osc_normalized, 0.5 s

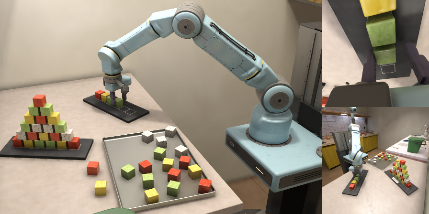R 569 -315 918, 0 0 -100, -90 -44 0, 46. Base. Camera 865 959 1543, -32 -83 -45, -93 36 0

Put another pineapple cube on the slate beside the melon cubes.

[0.013, 0.323, 0.222, -0.002, -0.006, 0.104, -0.27, 0.000, 0.000, 0.000]
